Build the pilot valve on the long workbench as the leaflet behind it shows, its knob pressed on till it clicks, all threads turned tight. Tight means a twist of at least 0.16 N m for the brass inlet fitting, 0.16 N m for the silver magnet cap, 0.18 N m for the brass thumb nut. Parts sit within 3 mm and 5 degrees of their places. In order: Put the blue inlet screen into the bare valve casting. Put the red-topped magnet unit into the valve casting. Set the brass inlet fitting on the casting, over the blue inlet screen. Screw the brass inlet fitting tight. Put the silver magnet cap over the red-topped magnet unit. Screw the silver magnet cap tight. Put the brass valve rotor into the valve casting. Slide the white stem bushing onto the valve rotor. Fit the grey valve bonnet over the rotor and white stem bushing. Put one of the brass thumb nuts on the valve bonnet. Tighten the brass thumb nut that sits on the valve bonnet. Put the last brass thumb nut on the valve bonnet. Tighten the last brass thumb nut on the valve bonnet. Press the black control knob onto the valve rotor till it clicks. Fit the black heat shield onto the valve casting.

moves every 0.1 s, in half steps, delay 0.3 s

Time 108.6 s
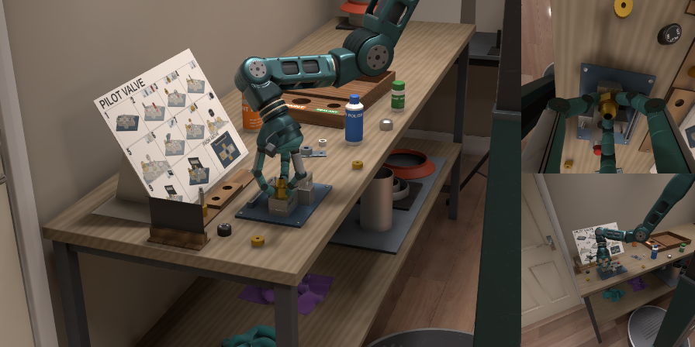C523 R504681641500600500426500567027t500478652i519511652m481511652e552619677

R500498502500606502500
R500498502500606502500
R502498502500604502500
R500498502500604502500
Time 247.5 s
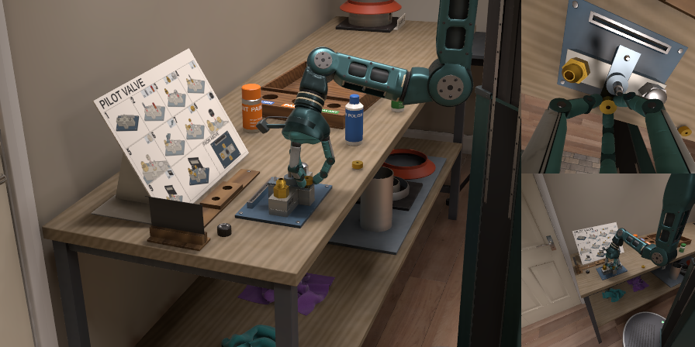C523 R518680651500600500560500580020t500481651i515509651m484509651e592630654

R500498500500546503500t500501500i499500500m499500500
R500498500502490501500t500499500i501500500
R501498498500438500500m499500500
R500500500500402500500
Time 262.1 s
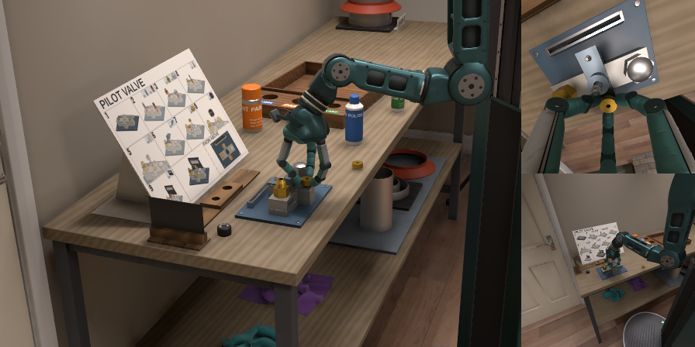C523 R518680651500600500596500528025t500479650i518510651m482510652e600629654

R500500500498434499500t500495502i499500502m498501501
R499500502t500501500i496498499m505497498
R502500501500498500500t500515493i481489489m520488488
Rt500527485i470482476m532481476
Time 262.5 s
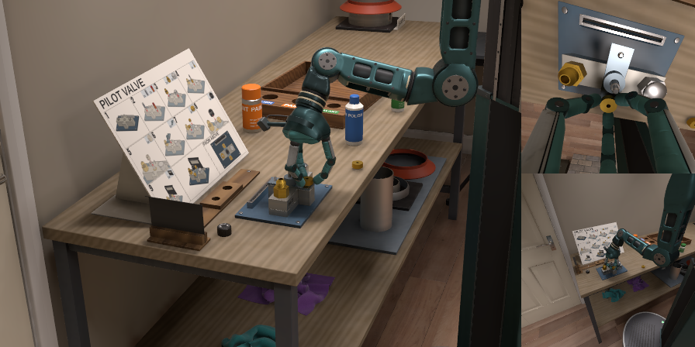C523 R518680651500600500565500576024t500479651i518510651m482510651e594630654

Rt500525485i468482474m533481473
R498498499500508500500i469482475m532482475
R498498499500542500500i470483476
R498498499500580500500
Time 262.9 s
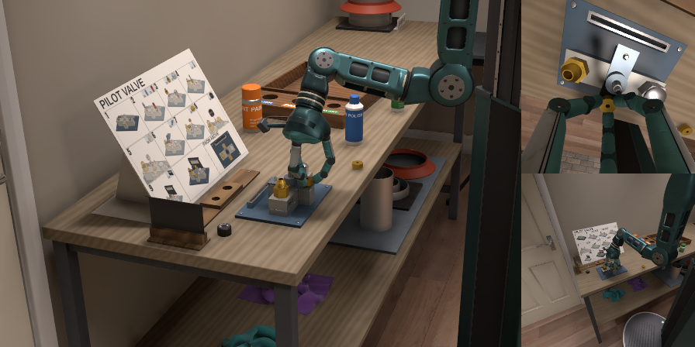C523 R518680651500600500556500583018t500482650i515509650m485509650e592630654

R498498499502602501500
R498498499502598501500
R498498499500564503500
R497498500499528502500
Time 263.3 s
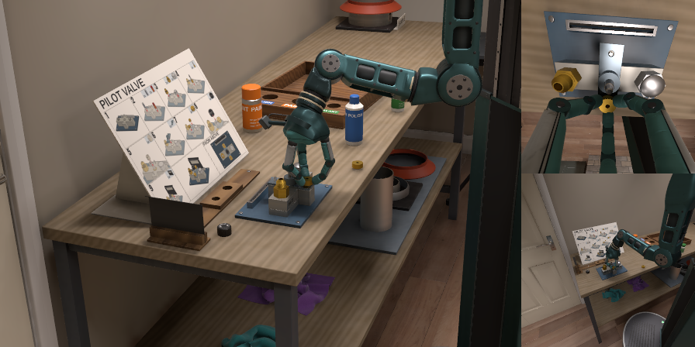C523 R518680651501600500582499558018t500482650i514508650m485509650e596630654

hold
Rt500522487i468481475
Rt500516491i474485483m524486483
Rt500506497i490494495m509495495
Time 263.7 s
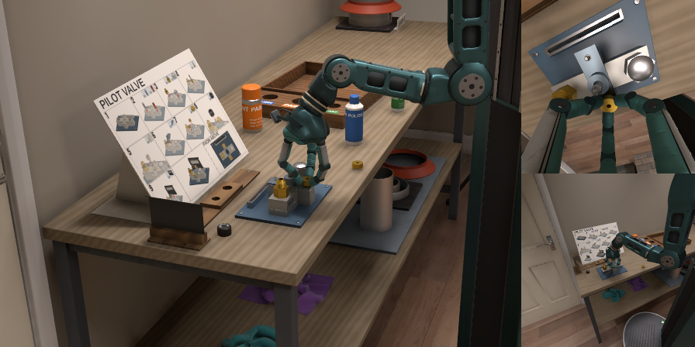C523 R518680651500600500597500524017t500483649i516509650m486508650e601629654

Rt500499500i500500501m499500500
R500498503500500500500t500499500i501500500
Rt500499500m499500500
R502500501500498500500i500500499
R502500501500492500500m501499499
R502500501501460498500m502499499
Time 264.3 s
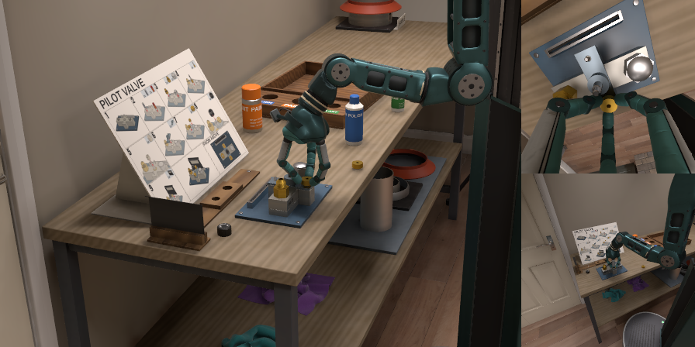C523 R518680651500600500597500524022t500481650i517510651m483510651e600629654

R502502501501422498500t500501499
R500502500500400500500
R498500499497400500500t500495502i501501502m497502501
R498498499498436499500t500501501i496497499m504498499
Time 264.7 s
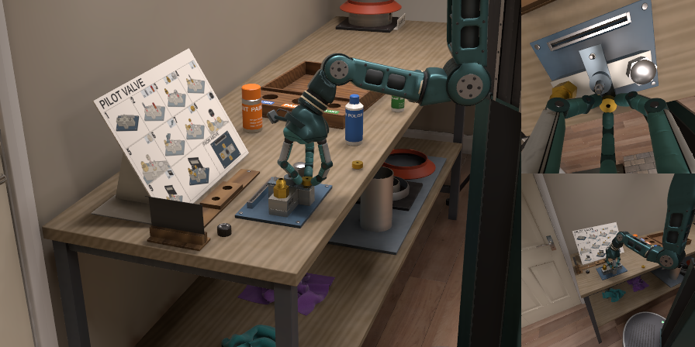C523 R518680651500600501591500541023t500481650i518510650m483510651e600629654

R499498502500474500500t500513495i481489490m519489490
R500500500t500526486i469482477m531482477
R500500500500502500500m530482477
Rt500516492i477487485m523487485
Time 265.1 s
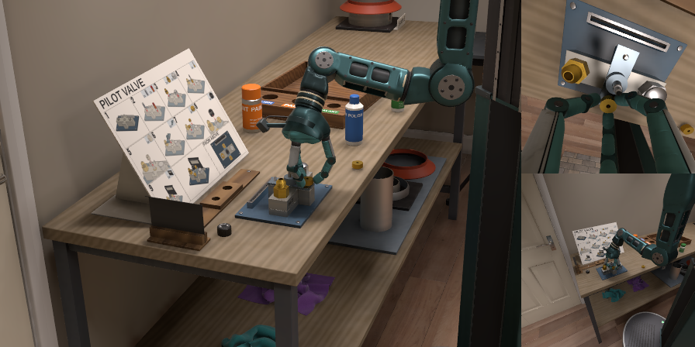C523 R518680651500600500556500583023t500479651i517510651m483510651e592630654

R499498502500510500500t500515492i478487485
R499498502500546500500
R500498500500580500500
R500498500499566502500t500518490i475486483m526485482
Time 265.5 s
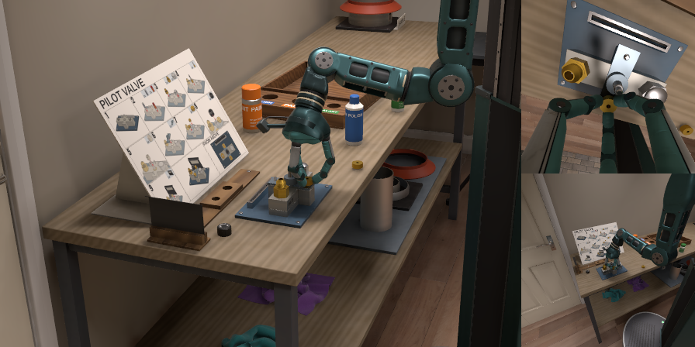C523 R518680651500600500556500583018t500482650i515509650m485509650e592630654

R501498498499530502500t500520488i473485479m530483477
Rt500522486i470483476m533481473
hold
Rt500517491i476487484m527485482
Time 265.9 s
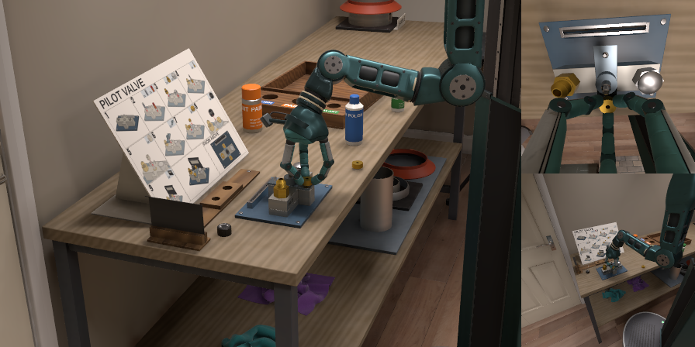C523 R517680651500600500583500556018t500483650i514508650m484509651e597629654

Rt500506498i491495496m510494496
Rt500499500i501500500m500500501
Rt500499500i501501500m499500500
Rt500498499i501501499m499501499
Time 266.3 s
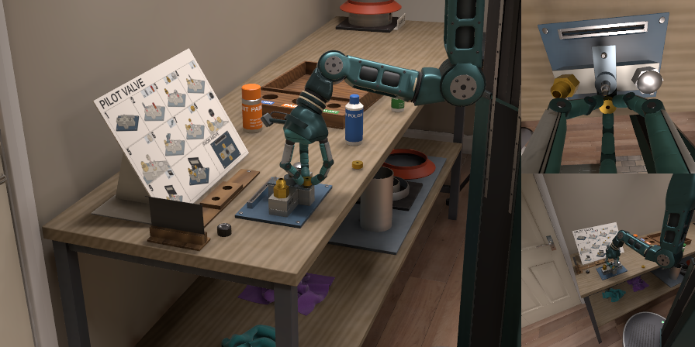C523 R517680651500600500584500554018t500483649i514508650m484509651e598629654

Rt500498500i501501499m499501499
Rt500497500i501501499m498501499
Rt500499500
hold
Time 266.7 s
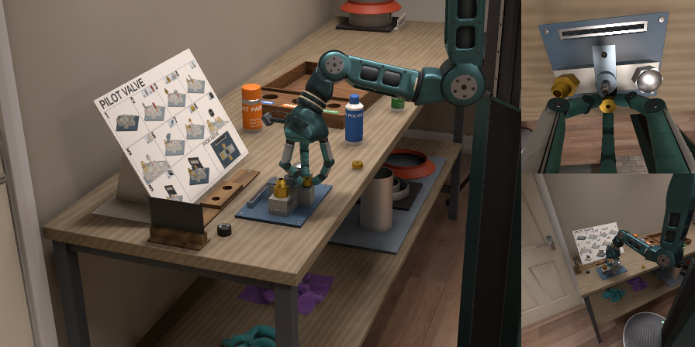C523 R518680651500600500584500554023t500481650i517510651m482510651e598629654

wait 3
R500498500
hold
R500496500
R500486500
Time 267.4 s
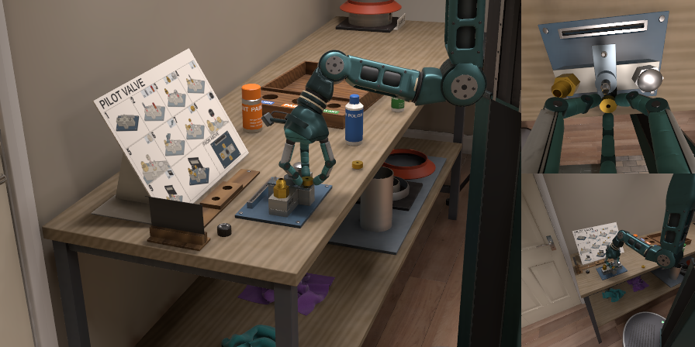C523 R518680651500600500584500553027t500479650i518510650m480511650e598629654

R500470500
R499456502502500501500t500498501i503502501m498501501
R497448508502502504500t500495502i505503502m496502501
R486452525505502514500t500494502
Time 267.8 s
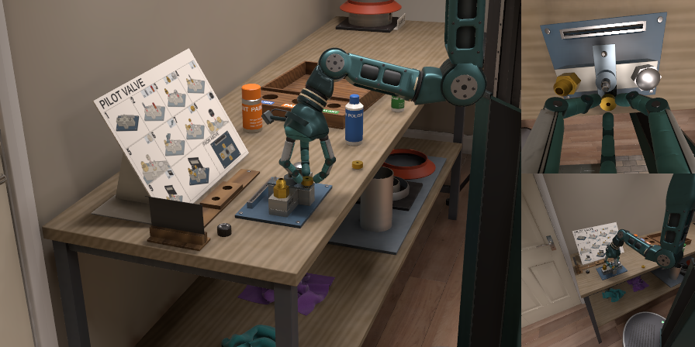C523 R518678651500600500584500554026t500479650i518510650m480511650e598629654

R477464543507502523500t500495502i504502502m497502501
R472478556508502529500
R468484561509502535500
R464488563509504537500
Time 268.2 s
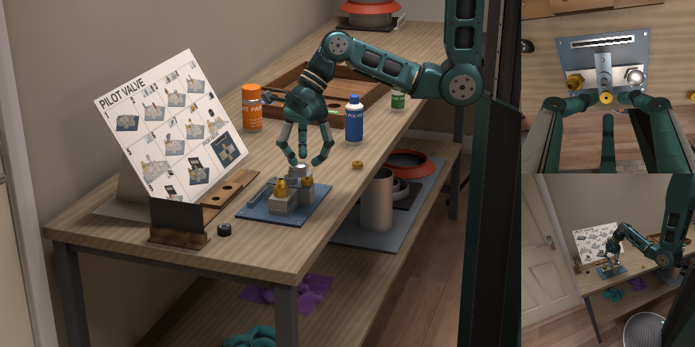C523 R516668654493600502585505553036t500474652i522513651m477513651e597629653

R467490563510504536500
R465490562509502535500
R468490558509502535500
R474492550508502529500
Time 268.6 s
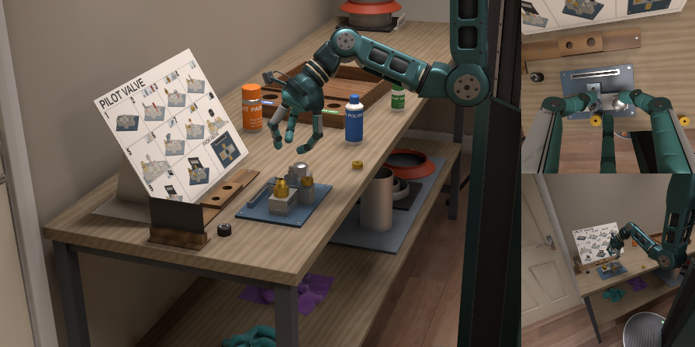C523 R508665667470595508583522552039t500472652i524514652m476514652e601629652

R482494537506502522500
R490496520
hold
R498500499502500501500
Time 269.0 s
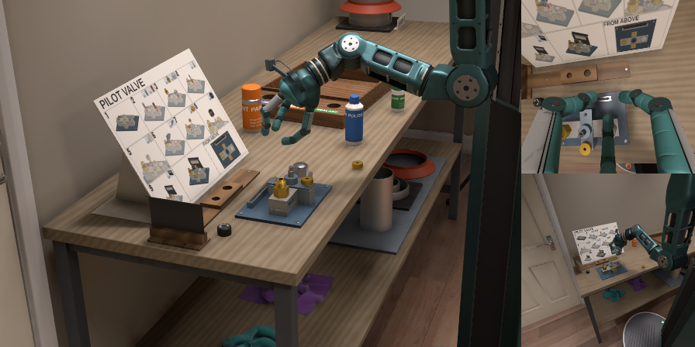C523 R502663678450586513577536552039t500472652i524514652m476514652e602629649

hold
hold
B499500500
B490500500
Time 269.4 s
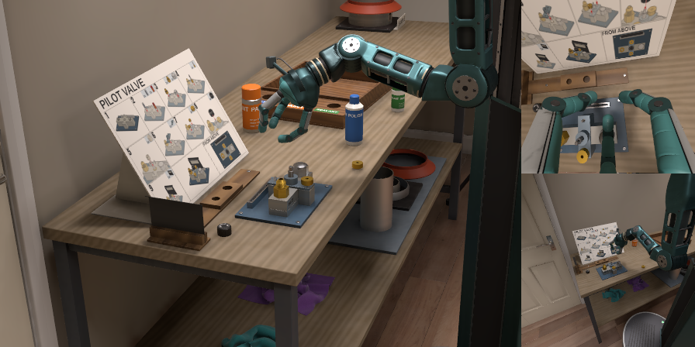C523 R501663680447584514576539552039t500472652i524514652m476514652e602629649

B475500500
B461500500
R511494506 B454500501
B458500501
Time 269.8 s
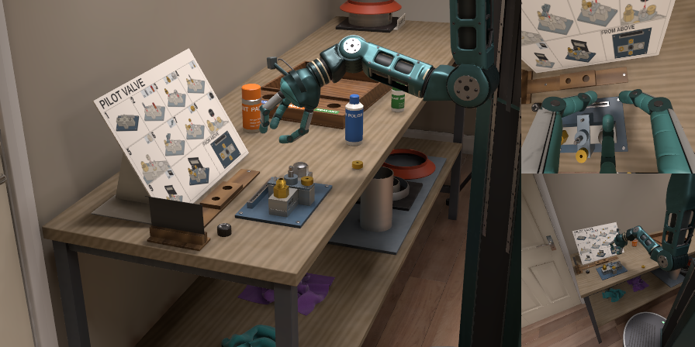C523 R502663680448584515576538553039t500472652i524514652m476514652e603629649

B471500501
B489500502
B500500510
B503500517
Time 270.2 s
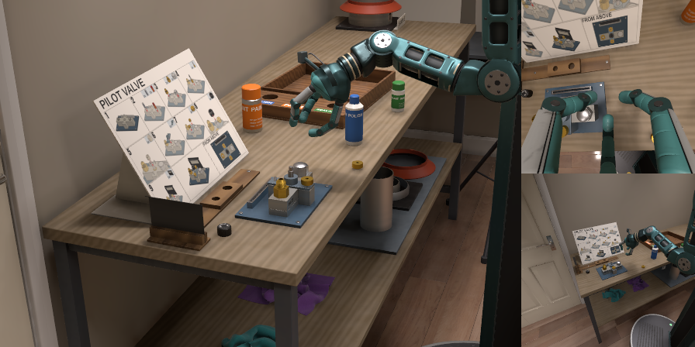C523 R520662687447583514576539552039t500472652i524514652m476514652e618629655

B501500517
hold
hold
hold
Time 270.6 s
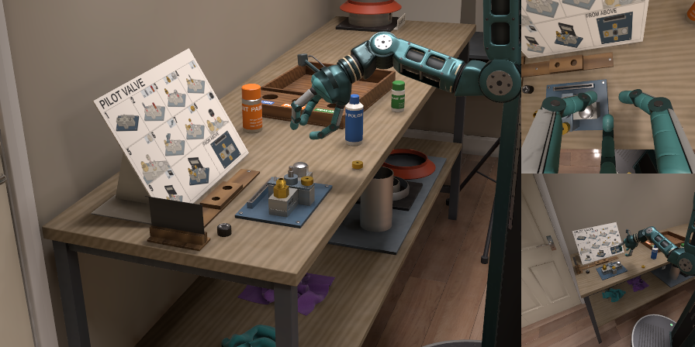C523 R518663683447584513574538555039t500472652i524514652m476514652e621629656

hold
hold
hold
hold
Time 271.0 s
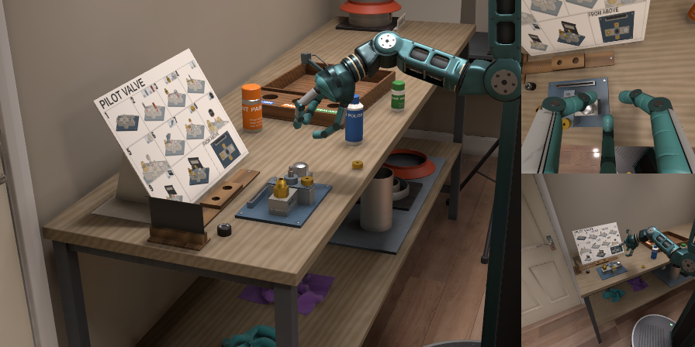C523 R520662683446584512574539555039t500472652i524514652m476514652e622629656

hold
hold
hold
R507506504507492498500
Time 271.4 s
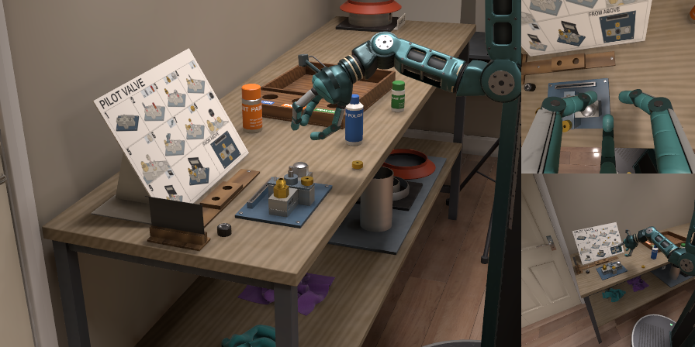C523 R519663683447584513574539555039t500472652i524514652m476514652e621629656

R522510508514484493500
R535514514519476490500
R540514518522474490500
R540516518522472490500
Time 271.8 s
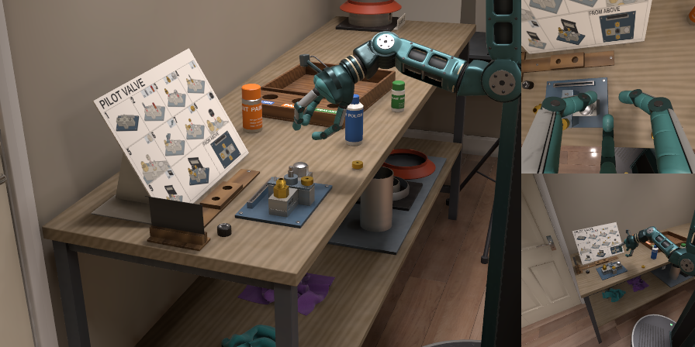C523 R520663683447584513573537557039t500472652i524514652m476514652e622629656

R538518516522472490500
R538518516523472488500
R538518516522472487500
R538516516522472487500
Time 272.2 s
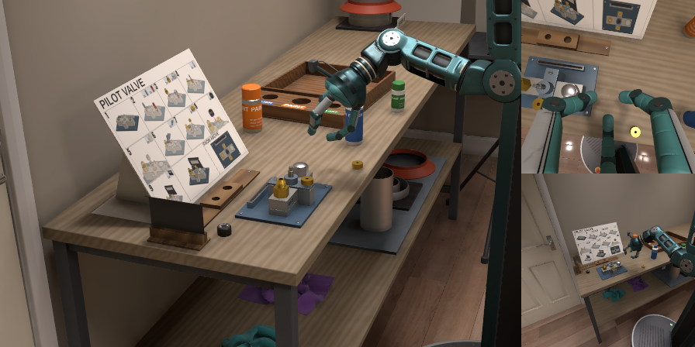C523 R528666687450585516561521576039t500472652i524514652m476514652e622629654

R540516518522472487500
R541516516520472485500
R540516515520472485500
R538516516520472485500
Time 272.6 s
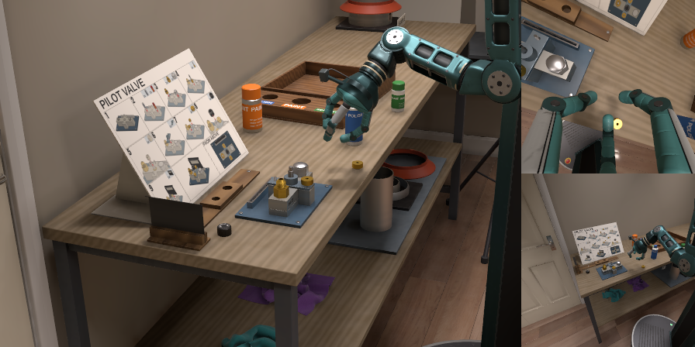C523 R536670690454586520546504589039t500472652i524514652m476514652e622629653

R538520516520472485500
R531528516516478487500
R522536511511484491500
R512536505
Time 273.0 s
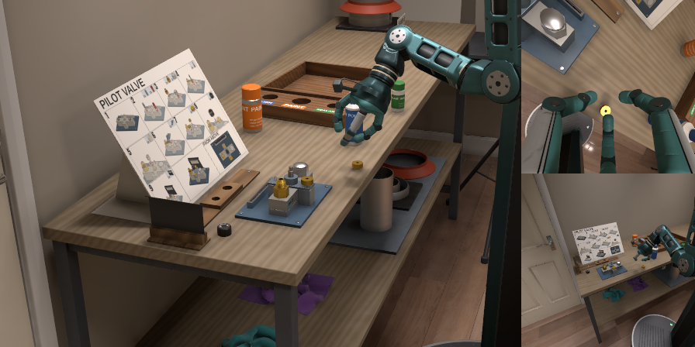C523 R544673693457587523529489595039t500472652i524514652m476514652e621629652

R504528501501496498500
R500516500
hold
hold
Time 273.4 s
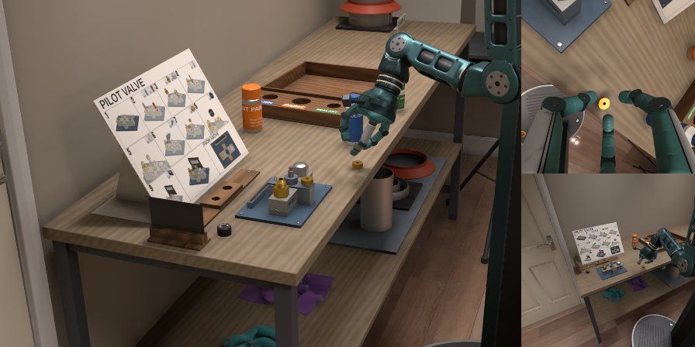C523 R549680695460588525516480597039t500472652i524514652m476514652e621629651

hold
R499502502494510498500
R500504503487522497500
R501506506481528495500
R501506506480530496500
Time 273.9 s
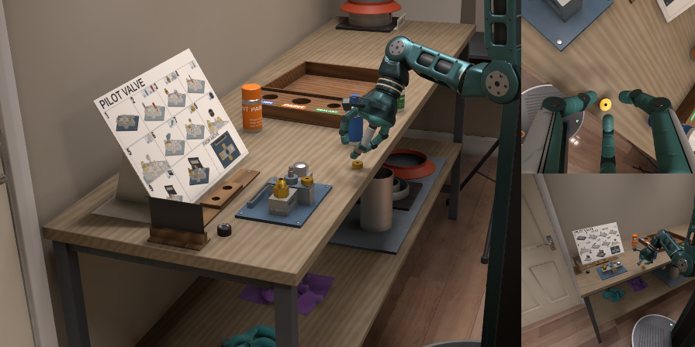C523 R549681696460588525516480597039t500472652i524514652m476514652e621629651

R499506507481532495500
R501506506481532495500
R501506506481532492500
R501506506482532493500
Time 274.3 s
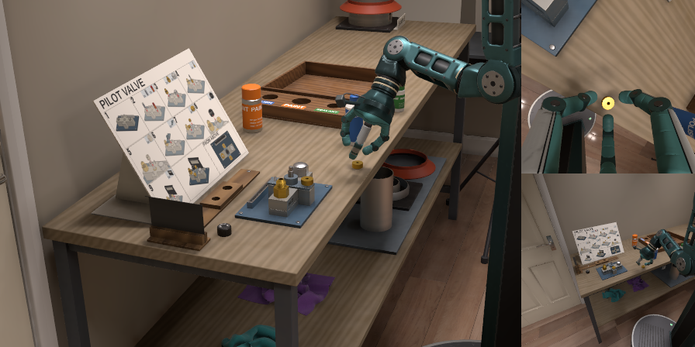C523 R549682696467592521532490594039t500472652i524514652m476514652e619629653

R499506507484534492500
R501506506484534492500
R501508506485532490500
R502508507486532491500
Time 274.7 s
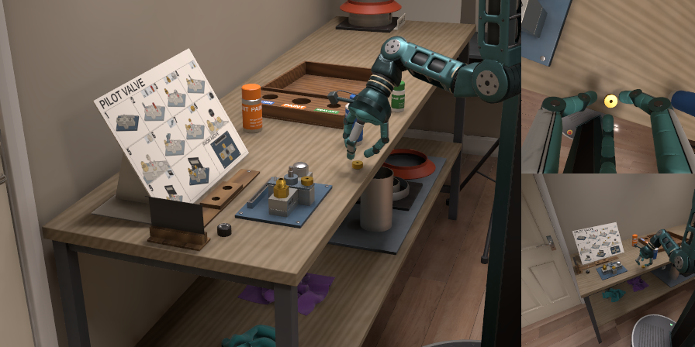C523 R549684697475595516550499587039t500472652i524514652m476514652e617629655

R499506507488534490500
R501506506488534490500
R501506506488534490500
R501510506491534489500
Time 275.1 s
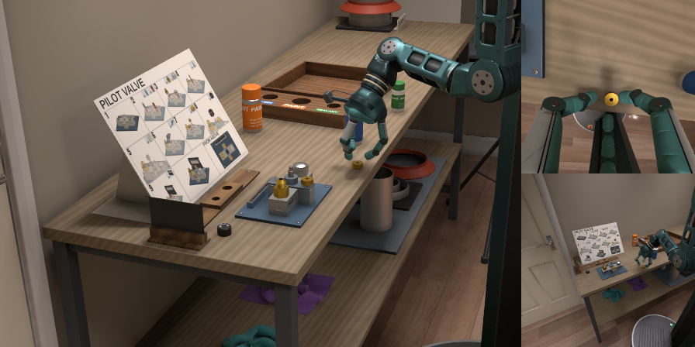C523 R550685699485598510571504570039t500472652i524514652m476514652e616629657

R501516506492532488500
R501526506493530489500t500503500i498499500m502499500
R501530506495520493500t500505500i496498500m503498500
R502532501497510497500t500505500
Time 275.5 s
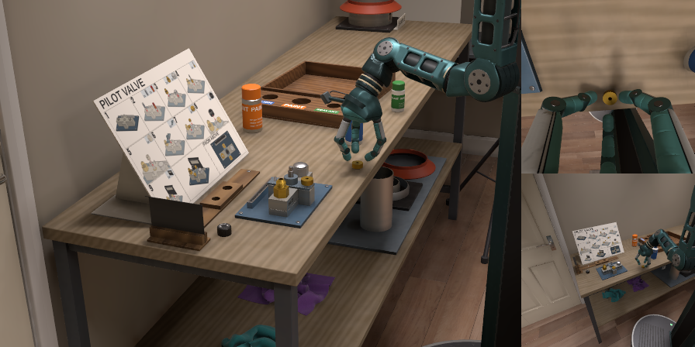C523 R550687699493600504585504553039t500472652i524514652m476514652e614630658

R500520500t500505500i496498500m503498500
R500508500t500505500i496498500m503498500
Rt500505500i496498500m503498500
Rt500505500i496498500m503498500
